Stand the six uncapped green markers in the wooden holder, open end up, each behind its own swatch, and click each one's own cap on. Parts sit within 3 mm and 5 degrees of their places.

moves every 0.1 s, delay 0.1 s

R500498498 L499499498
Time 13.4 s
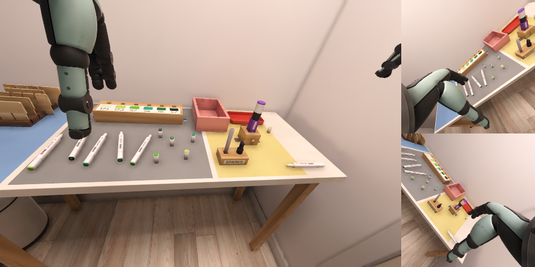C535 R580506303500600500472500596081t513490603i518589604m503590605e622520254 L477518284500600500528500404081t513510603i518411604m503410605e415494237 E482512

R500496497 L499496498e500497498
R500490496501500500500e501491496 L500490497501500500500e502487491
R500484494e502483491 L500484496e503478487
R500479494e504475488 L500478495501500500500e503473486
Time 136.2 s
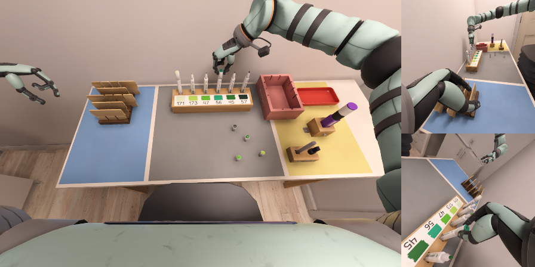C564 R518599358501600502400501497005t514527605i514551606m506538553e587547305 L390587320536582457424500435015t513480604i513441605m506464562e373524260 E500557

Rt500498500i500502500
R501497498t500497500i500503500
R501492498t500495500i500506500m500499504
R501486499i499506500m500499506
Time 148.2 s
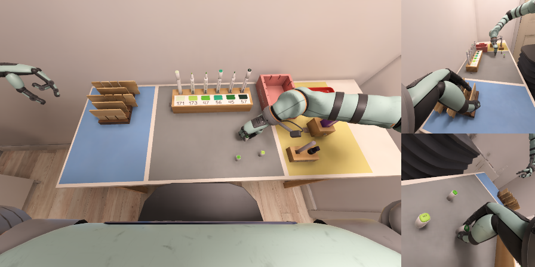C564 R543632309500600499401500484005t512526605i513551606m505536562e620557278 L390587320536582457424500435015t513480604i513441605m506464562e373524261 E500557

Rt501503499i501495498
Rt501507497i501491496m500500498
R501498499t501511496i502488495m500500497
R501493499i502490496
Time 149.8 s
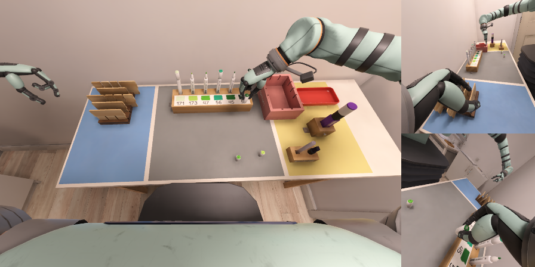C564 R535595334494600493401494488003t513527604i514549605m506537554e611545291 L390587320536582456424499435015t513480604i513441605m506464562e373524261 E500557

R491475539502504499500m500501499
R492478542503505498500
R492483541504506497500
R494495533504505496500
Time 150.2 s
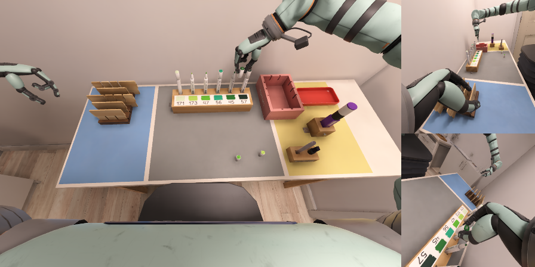C564 R531586353497600496400497494004t513527604i514549605m506538553e599541300 L390587320536582457424499435015t513480604i513441605m506464562e373524260 E500557

R497505523503504496500
R500505512
R502501503502501500500
hold
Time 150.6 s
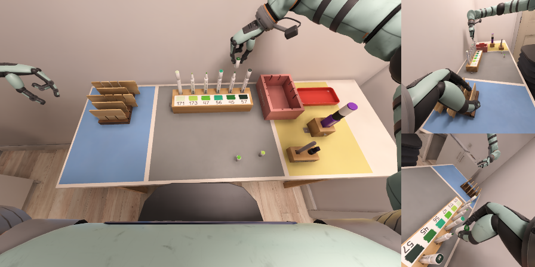C564 R530588359500600499400500498004t513527604i514549605m506538553e594541302 L390587320536582456424500435015t513480604i513441605m506464562e373524260 E500557

R501499498
hold
R500501498501500499500
R500504497502500498500
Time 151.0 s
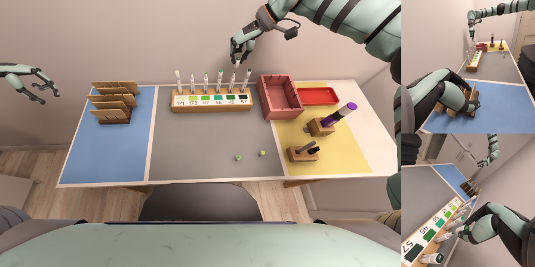C564 R530588359500600500400500498004t513527604i514549605m506538553e594541302 L390587320536582457424500435015t513480604i513441605m506464562e373524260 E500557

R500506497
R501507498501500500500
R501510498
R501513498
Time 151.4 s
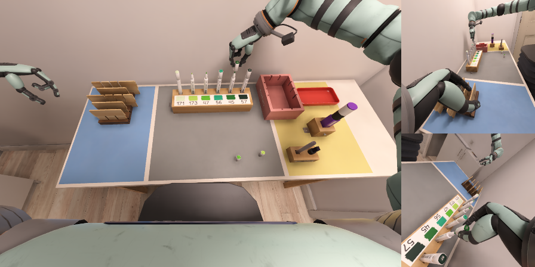C564 R530592359502600502400502498004t513527604i514549605m506538553e595543302 L390587320536582457424500435015t513480604i513441605m506464562e373524260 E500557

R501514499
R501513499
R501510499
R501506499
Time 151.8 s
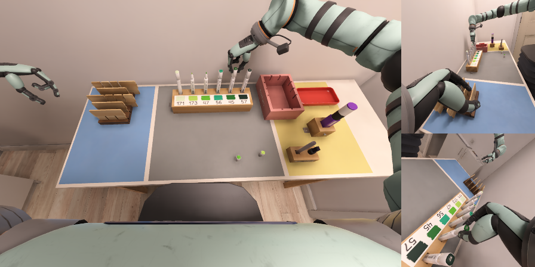C564 R530598359501600502400501498004t513527604i514549605m506538553e594546302 L390587320536582456424500435015t513480604i513441605m506464562e373524260 E500557

hold
R501500498
hold
hold
R501499499t502508498i501492498
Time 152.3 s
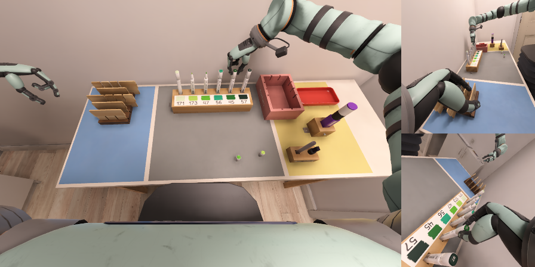C564 R530599359501600502400502498004t513527604i514549605m506538553e594547302 L390587320536582457424500435015t513480604i513441605m506464562e373524260 E500557

Rt500503499i500497499
R501500499t500499500i500501500
hold
Rt500498500i500502500
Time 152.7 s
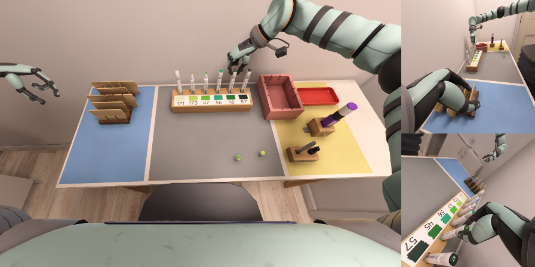C564 R530600359501600502400502498006t513526605i514551606m506538553e594547302 L390587320536582457424500435015t513480604i513441605m506464562e373524260 E500557

R501497499t500498500i500502500
R501492499t500494500i500507500m500500501
R501486498m500500502
R501480498m500498506
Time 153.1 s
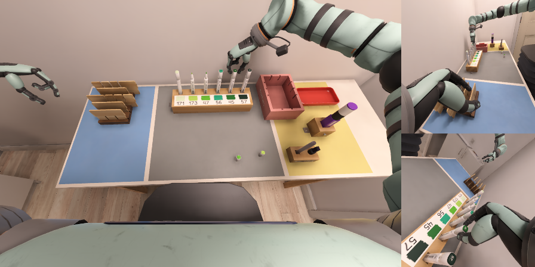C564 R530597359502600502400502498013t513521605i514556606m506538554e595545302 L390587320536582456424500435015t513480604i513441605m506464562e373524260 E500557

R501477499t500499500i499502500m500498506
R501484499m500499506
Rm499501504
hold
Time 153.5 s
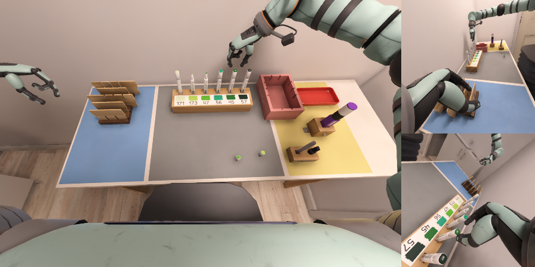C564 R530591359502600502400502498015t513520605i513558606m506536561e595542302 L390587320536582457424500435015t513480604i513441605m506464562e373524260 E500557

hold
R499494492500493501500m500500501
R497490484500486501500
R497492479499483501500
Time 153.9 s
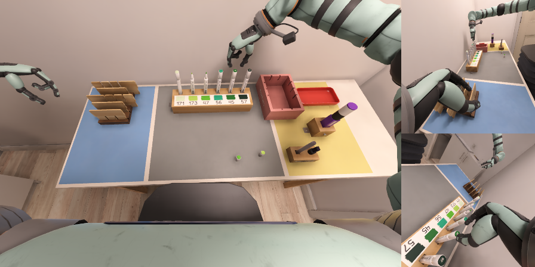C564 R529589356501600502401501488015t513520605i513558606m505536562e595541302 L390587320536582456424500435015t513480604i513441605m506464562e373524260 E500557

R497495476499482502500
R496497473499482502500
R497499472499482501500
R498501470500482501500
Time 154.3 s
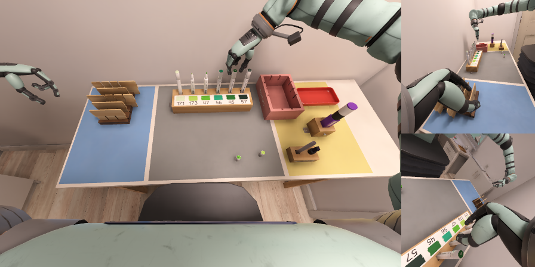C564 R527588345498600501408499461015t513520605i513558606m505536562e596541301 L390587320536582456424500435015t513480604i513441605m506464562e373524260 E500557

R498502469500482501500
R498504468499482501500
R499506467499482501500
R500507467499482501500
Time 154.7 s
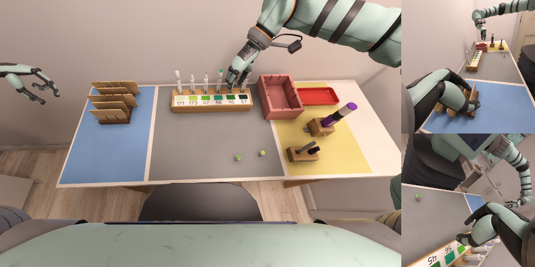C564 R526590331497600500422497437015t513520605i513558606m505536562e598541300 L390587320536582456424500435015t513480604i513441605m506464562e373524260 E500557

R500508467499482501500e500499500
R501510467499482500500
R502512466500482500500
R503514466500482500500
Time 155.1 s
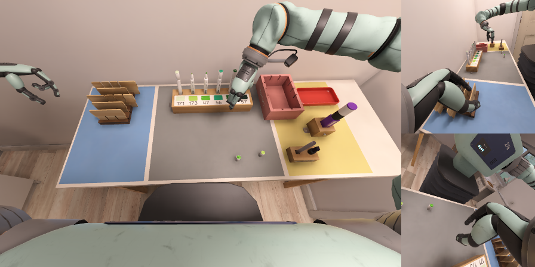C564 R526595317496600499442497418015t513520605i513558606m505536562e599541299 L390587320536582456424500435015t513480604i513441605m506464562e373524261 E500557

R505516467500482500500
R506517468500482500500
R506518469500482500500
R507520470501482499500
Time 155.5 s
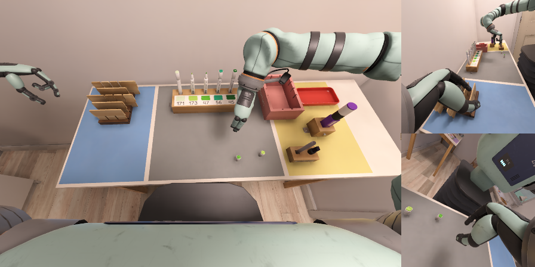C564 R528603303497600498467497406015t513520605i513558606m505536562e599544299 L390587320536582456424500435015t513480604i513441605m506464562e373524261 E500557

R508522471501482499500
R509524474501482499500
R510525477501483499500
R509526481501485499500
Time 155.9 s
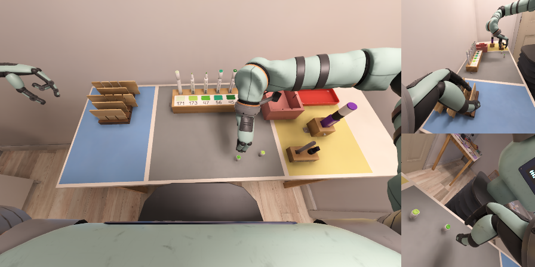C564 R532615292499600499493499400015t513520605i513558606m505536562e598548300 L390587320536582457424500435015t513480604i513441605m506464562e373524261 E500557

R508524487501488499500
R505514493501493499500
hold
hold
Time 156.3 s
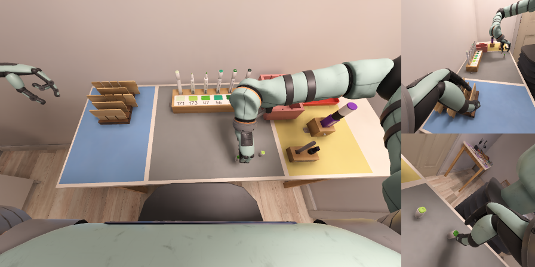C564 R534622288500600500505500400015t513520605i513558606m505536562e596550301 L390587320536582456424500435015t513480604i513441605m506464562e373524261 E500557

hold
R500508500500503500500
R499518500500505500500
R500519499499506500500
R501516499500505500500t500503500i500496500
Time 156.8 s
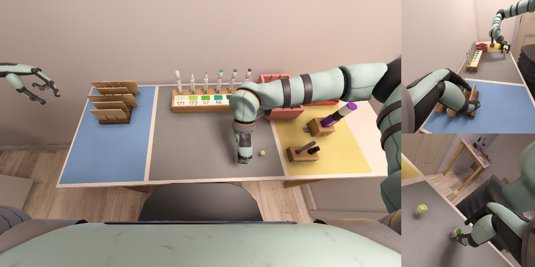C564 R533627289500600500500500400015t513520605i513558606m505536562e596555301 L390587320536582457424500435015t513480604i513441605m506464562e373524261 E500557

R501511499500503500500t500505500i500494500
R501506499500502500500t500505500i500494500
R501502499t500505500i501494500
Rt500505500i501494500
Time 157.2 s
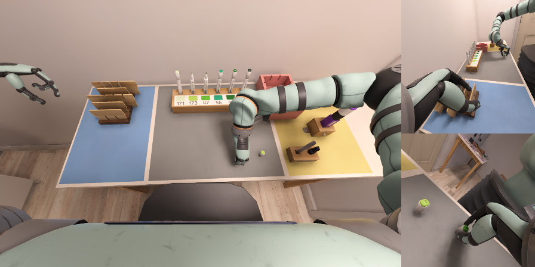C564 R534632288500600499496499400008t513525605i513553606m505536562e596558300 L390587320536582457424500435015t513480604i513441605m506464562e373524261 E500557

Rt500504500i501494500
Rt500502499i500497499
Rt500506498i501493497m500500499
Rt501510497i502490496m500500497
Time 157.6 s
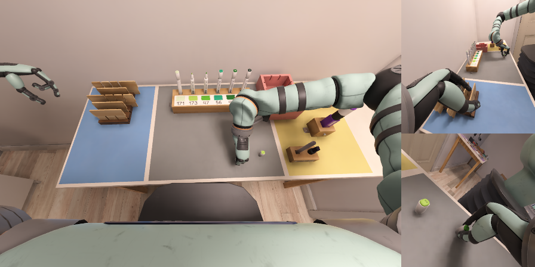C564 R534632288500600499496499400005t513526605i513550606m505536562e596557300 L390587320536582457424500435015t513480604i513441605m506464562e373524261 E500557

R500498499t501511496i502489496
R500493499t501512496m500500497
R501486499m500500497
R501477499t501511497
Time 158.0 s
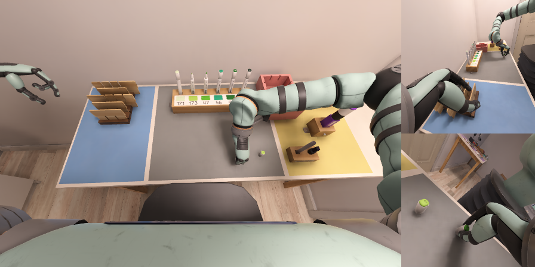C564 R533630288500600499496499400003t513527604i514549605m505537559e596556300 L390587320536582456424500435015t513480604i513441605m506464562e373524261 E500557

R500471499500501500500m500500497
R494473502501507499500
R488478505501513498500
R483481511501517499500m500500498
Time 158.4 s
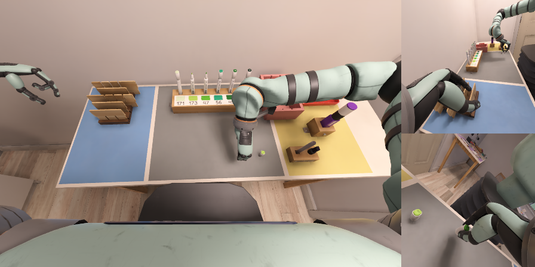C564 R531619289502600501488501401003t513527604i514549605m505537556e597551300 L390587320536582457424500435015t513480604i513441605m506464562e373524261 E500557

R481482516502518499500
R481483521502518499500
R482482525501519500500m500501498
R483481529501519500500
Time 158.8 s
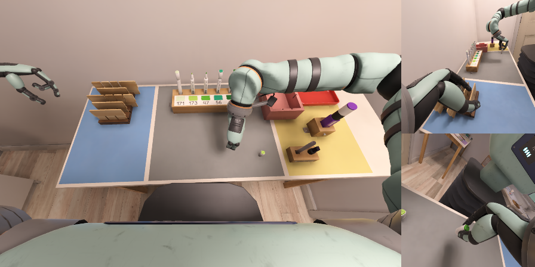C564 R523611298504600502462503408003t513527604i514549605m505537554e595550302 L390587320536582456424500435015t513480604i513441605m506464562e373524261 E500557

R483481531501519500500
R485480533501519501500
R486479534501519501500
R487480535501518501500
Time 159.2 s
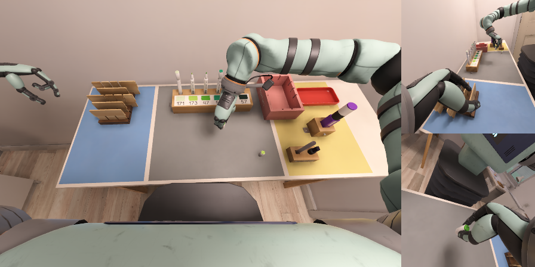C564 R515603312505600501437504423004t513527604i514549605m505538553e591547304 L390587320536582457424500435015t513480604i513441605m506464562e373524261 E500557

R488480536501518501500
R490480537501519501500
R491480537501519502500
R492481537501518502500
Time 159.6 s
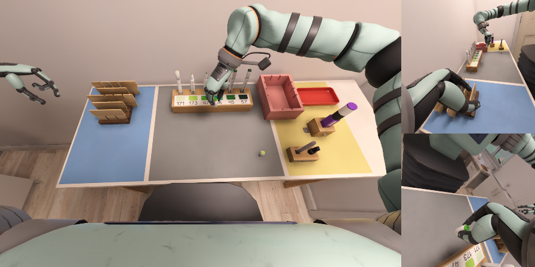C564 R510595329504600500418503443004t513527604i514549605m505538552e587545306 L390587320536582457424500435015t513480604i513441605m506464562e373524260 E500557

R493482537501518502500
R494483536501519501500
R494485534500519501500
R496488532501519502500
